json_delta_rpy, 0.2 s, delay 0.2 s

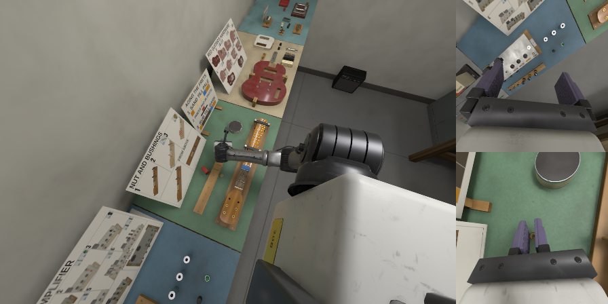R 366 -461 51, 23 -68 -70, -95 -31 0, 13. L 294 376 534, 25 -16 -95, -74 -67 -8, 94. Base. Head -69 66. Camera 182 -56 889, 15 -39 -91, -93 -36 0

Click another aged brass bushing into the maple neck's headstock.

{"right": {"position": {"x": -21.1, "y": 31.8, "z": 13.9}, "rotation": {"roll": 0.0, "pitch": 0.0, "yaw": 8.2}, "grip": 0.00}}
